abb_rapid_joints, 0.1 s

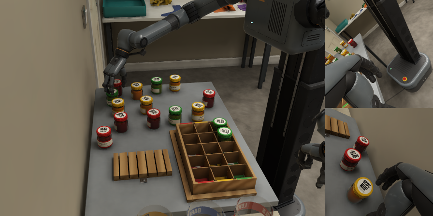R joints 21 55 -32 91 61 -47 -5, 614 -322 117, 0 0 -100, 89 47 0, 63, tips 17 7 124, 27 86 125, 6 86 125, -13 40 67. L joints -27 107 -15 110 140 -59 -125, 261 440 128, 0 0 -100, 30 95 0, 60, tips 16 -8 124, 27 -85 125, 6 -85 125, -13 -40 67. Torso joints 758. Camera 956 889 793, -36 -77 -53, -91 42 0
T_ROB_R: MoveAbsJ [21.1,55.3,-31.8,90.7,61.4,-46.6,-4.9], vmax, fine, tool0;
T_ROB_R: g_MoveTo 62.6;
T_ROB_R: Set_thumb [16.9,7.1,123.5];
T_ROB_R: Set_index [27.1,86.0,124.7];
T_ROB_R: Set_middle [5.6,86.2,124.7];
T_ROB_R: Set_ring [-13.1,40.5,66.8];
T_ROB_L: MoveAbsJ [-26.8,107.5,-15.2,109.8,139.6,-58.8,-124.6], vmax, fine, tool0;
T_ROB_L: g_MoveTo 59.9;
T_ROB_L: Set_thumb [16.3,-8.4,123.6];
T_ROB_L: Set_index [27.0,-84.6,125.2];
T_ROB_L: Set_middle [5.6,-85.0,124.8];
T_ROB_L: Set_ring [-13.1,-40.4,66.6];
Set_torso [757.9];

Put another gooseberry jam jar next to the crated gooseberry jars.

T_ROB_R: MoveAbsJ [22.5,55.8,-30.8,84.3,68.2,-45.7,-13.3], vmax, fine, tool0;
T_ROB_R: g_MoveTo 63.0;
T_ROB_R: Set_thumb [16.9,6.7,123.5];
T_ROB_R: Set_index [26.8,85.4,124.7];
T_ROB_R: Set_middle [5.6,85.9,124.7];
T_ROB_R: Set_ring [-13.3,40.4,66.3];
T_ROB_L: g_MoveTo 60.2;
T_ROB_L: Set_thumb [16.4,-8.3,123.6];
T_ROB_L: Set_index [26.6,-84.8,125.2];
T_ROB_L: Set_middle [5.6,-85.2,124.8];
T_ROB_L: Set_ring [-13.2,-40.4,66.7];
